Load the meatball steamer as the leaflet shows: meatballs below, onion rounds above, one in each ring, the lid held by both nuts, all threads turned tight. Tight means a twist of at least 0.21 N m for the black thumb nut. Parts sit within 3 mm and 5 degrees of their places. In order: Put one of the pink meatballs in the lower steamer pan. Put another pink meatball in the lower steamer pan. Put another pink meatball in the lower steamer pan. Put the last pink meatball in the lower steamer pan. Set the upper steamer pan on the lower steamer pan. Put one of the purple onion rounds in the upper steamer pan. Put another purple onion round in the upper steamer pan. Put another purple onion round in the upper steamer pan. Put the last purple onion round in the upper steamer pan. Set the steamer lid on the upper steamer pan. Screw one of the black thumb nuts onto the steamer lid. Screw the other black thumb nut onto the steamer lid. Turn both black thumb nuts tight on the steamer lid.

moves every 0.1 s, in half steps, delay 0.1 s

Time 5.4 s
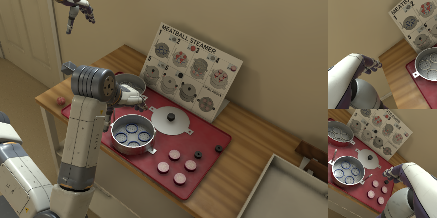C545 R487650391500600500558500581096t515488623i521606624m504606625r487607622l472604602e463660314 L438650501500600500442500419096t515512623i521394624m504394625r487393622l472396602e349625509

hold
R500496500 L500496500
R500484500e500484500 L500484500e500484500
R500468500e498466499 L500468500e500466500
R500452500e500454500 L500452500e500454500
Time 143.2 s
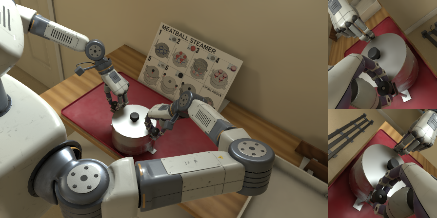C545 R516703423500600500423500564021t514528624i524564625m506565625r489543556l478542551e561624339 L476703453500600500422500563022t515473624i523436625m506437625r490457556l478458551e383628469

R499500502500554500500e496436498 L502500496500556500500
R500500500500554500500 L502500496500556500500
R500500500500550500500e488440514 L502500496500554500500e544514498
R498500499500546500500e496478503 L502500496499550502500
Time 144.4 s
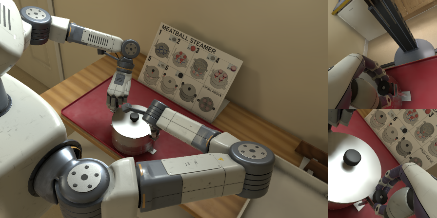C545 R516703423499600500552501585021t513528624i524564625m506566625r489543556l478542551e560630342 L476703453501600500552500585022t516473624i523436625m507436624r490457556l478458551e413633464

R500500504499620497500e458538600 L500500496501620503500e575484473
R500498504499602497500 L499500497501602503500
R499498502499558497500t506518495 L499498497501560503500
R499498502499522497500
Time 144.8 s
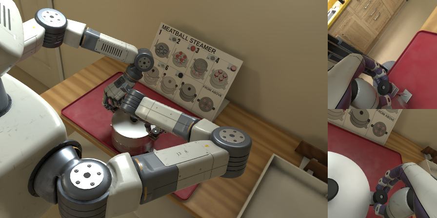C545 R516703424499600500590501545021t513529624i524564625m506566625r489543556l478542551e553636357 L476703453501600499589500545022t515472624i523435625m507436624r490457556l478458551e424630460

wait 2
Rt505514496i499494498m500493498 L501500498t498486496
Rt502506499i499497499m500497499 Lt499494499i500503500m500502500
R501500503498498499500t500499500i500501500m500501500 Lt500501500i500499500m500499500
R501500503498490499500t500497500i500502500m500503500 L501500498500492500500t500503500i500497500m500497500
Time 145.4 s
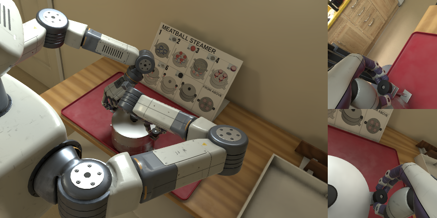C545 R516703424500600500590500543022t513529624i524565625m506567625r489543556l478542551e553637358 L476703453500600499590500543023t515472624i524434625m507435625r490457556l478458551e424630460

R502500501500452500500t500495500i500504500m500504500e517482466 L501500498502452501500t500505500i500495500m500495500
R503500499501410498500t501493500i500506500m500506500r500500503l500499503 L499500502502410501500t500505500i500495500m500494500r500501502l500500502
R504500497501386498500t501495500m500503500r500499503e541464407 L498498504500386500500r500502506l500501503e437512526
R502500496501382498500r500498507l501498506 L497500501500382500500r500501505l501503504
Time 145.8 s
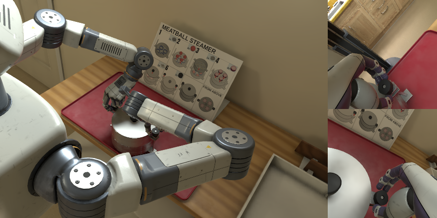C545 R516703424500600500566500575034t514522624i524570625m506572625r490542557l478541552e558632346 L476703453500600500565500576033t515477624i524429625m507429625r490458557l478459552e417633463

R504498497500390500500t501500500r500499504l501499503 L496498503500390500500l501502505e412502527
R503500499500398500500t501500500r500500504 L496498503500400500500r500500502l500500503
R504500500500412500500r500500502l500500502 L498498504500414500500r500500502l500500503
R504500500500432500500r500500502e495436504 L497500501498432499500r500500502e438498511
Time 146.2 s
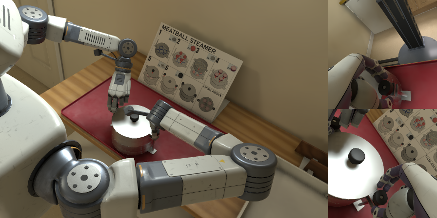C545 R516703424500600499496501600036t515521624i524572625m506573625r490541563l478540556e561624335 L476703453500600501497499600036t515479624i524428625m507428625r490459562l478460557e401633467

R504498502502446501500r500500502 L498500499498446499500r500500502
R504498502500452500500l501500502 L498500499500450500500r500500502l501500501
R504500502500454500500e498496508 L499500502500452500500
R504500502501450498500r500499501 L499500502500450500500r500501501l500500501
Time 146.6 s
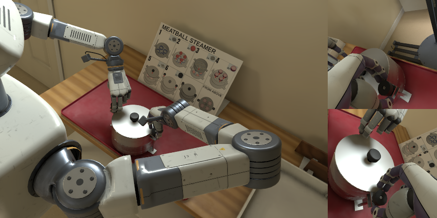C545 R516703424500600499459501591036t515521624i524572625m506573625r490541565l479539559e560615338 L476703453499600500458500591036t515479624i524428625m507428625r490459565l479461559e391632469

R503502499500444500500 L500500500500446500500r500501501
R500502500500440500500 L499500497501442498500e454480501
R500500500499440502500 L500498500501442498500
R498498499500442500500 L499500502500442500500e470462501
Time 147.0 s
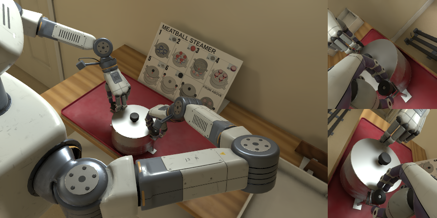C545 R517703424501600500428501569036t515521624i524572625m506573625r490540566l479539559e561625339 L476703453500600500427500569036t515479624i524428625m507428625r490460566l478461560e383628469

R497498501502444501500 L499500502500444500500
R499500502502444501500 L498500499500446500500e495446497
R500502500500446500500e488518537 L498502499500448500500
R500500500498448499500 L500498500500448500500e512438495
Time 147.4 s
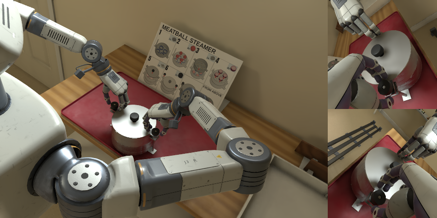C545 R516703424500600500405500531036t515521624i524572625m506573625r490540566l479539559e559630344 L476703453499600500405499531036t515479624i524428625m507428625r490460566l478461560e381618468

R502498501498450499500 L501498498500450500500e506460496
R500502500500452500500 L499500497500452500500e491502500
R500502500500454500500 L499502497500454500500e476538503
R500500500500454500500 L499500502500452500500
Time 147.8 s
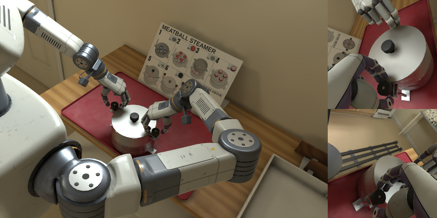C545 R516703424500600500400500501036t515521624i524572625m506573625r490540566l479539559e556632352 L476703453499600500400499502036t515479624i524428625m507428625r490460566l478461560e380616468

R499500502498450499500 L501500503500448500500
R500502500499432497500 L502500501500430500500
R500502500501414498500e459498571 L502500501501412498500
R500500500500398500500 L502498501503398499500
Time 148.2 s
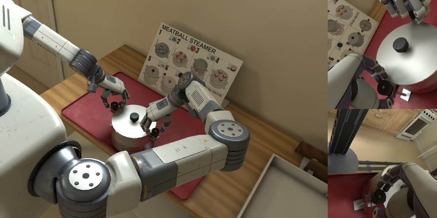C545 R516703424500600500408500460036t515521624i524572625m506573625r490540566l479539559e550633363 L475703453499600499408499460036t515479624i524428625m507428625r490460566l478461560e380626469

R499498502498390499500e446490574 L502498501502388501500e580532503
R500500500499384497500 L502500501500382500500
R502500501499382497500e455482553 L502500501502382501500e607532490
R503502499499414497500 L500502496501416503500
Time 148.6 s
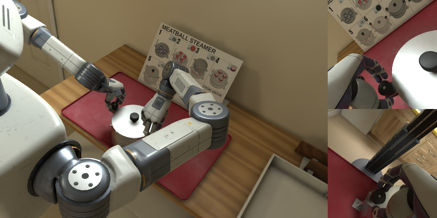C545 R516703424499600500472500404036t515521624i524572625m506573625r490540566l479539559e540631376 L476703454501600499472499404036t515479624i524428625m507428625r490460566l478461560e397633468

R500500500499458497500 L500500496501458503500
R500500500
R497500501500500500500
hold
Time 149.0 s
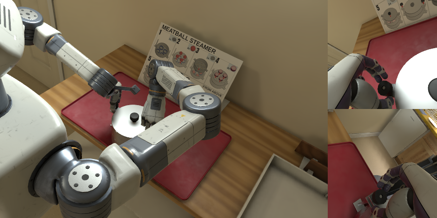C545 R516703424500600500490500400036t515521624i524572625m506573625r490540566l479539559e539630378 L476703453500600500491500400036t515479624i524428625m507428625r490460566l478461560e402635467

R500500500t500508500i500492500m500492500 Lt500492500i500505500m499507500
R501500498t500503500i500499500m500499500 L502502501t500490500m499510500
Rt500501500i500499500m500499500 L502502501500502500500t500496500i500505500m500504500
R500500500500502500500t500504500i500495500m500495500 Lt500502500i500505500m500504500
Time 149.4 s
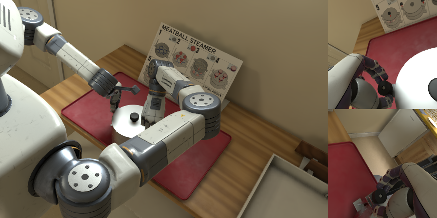C545 R516703424500600500490500400028t515525624i524568625m506569625r490540566l479539559e539630378 L476703453500600500490500400025t515474625i524432625m506435625r490460566l478461560e402635467

Rt500504500i500496500m500495500 L499502502500502500500t500499500i500501500m500501500
R500502500500502500500t500504500i500495500m500495500 Lt500491498i500502499m500504499r500500499l501500499
Rt501504499i499498499m500499499 Lt501484496i499504498m500505498r500500497l501500497
R500500500500502500500t501510497i499495498m500496498r500501498l500500498 L500500500500502500500t501481495i499506498m500507497
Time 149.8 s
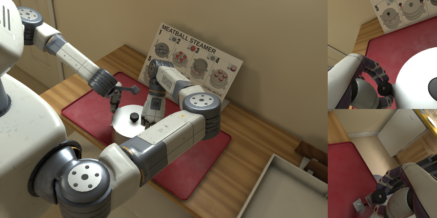C545 R516703424500600500489500401024t515527625i524566626m506565626r490540566l479539559e539630377 L476703453500600500489500401024t515474624i524435625m506436625r490460565l479461559e402635467

R500500500500516500500t502517495i499493498m500494497r500500497 L500500500500516500500r500500497l501500497
R500500500500556500500t502517495l501500497e516504481 L501500503500556500500m499508497r500500497l501500497
R500500500500594500500i499492498m500493497r500500497 L501500503500594500500i499506498
R500500500500614500500r500500497l501501498e545512447 L500500500500614500500r500500497l500500498e402466506
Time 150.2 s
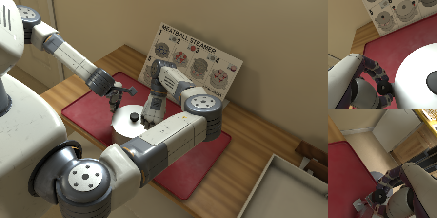C545 R516703424500600500456500410022t514528624i524565625m506565625r490540563l479539556e542631374 L476703453499600499456499410022t516472624i523436625m506436625r490460561l480461555e394632468

R500500500500618500500l500500498 L500502500500618500500r500500497l500500498
R500500500502616501500m499493498r500500497l500500498e556504421 L500502500498616499500e428458501
R500500500501606503500 L499502497498608499500
R500498500501584503500r500501497l500501498 L500500500499586497500r499499498l500499499e488436496
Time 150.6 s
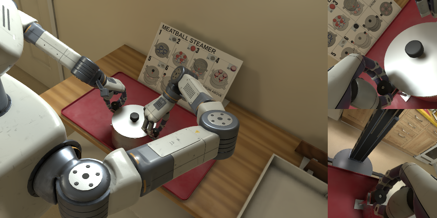C545 R516703424501600500405501469021t515528624i524565625m506564625r490540559l479540554e552632360 L476703453498600500405499469022t516472624i523436624m505436625r491460558l479461553e379623469

R498500499501562503500 L501500498499562497500
R498500499502548501500e521494455 L500500500498548499500
R498500499502546501500t502515496i499493498m500495498r500501498l500501498 L500500500498546499500t500484495i500506499r500498499l500499499e517466497
R498500499500546500500t503517495i499493498 L502500501500546500500t500486496i500504499m501507497e506502501
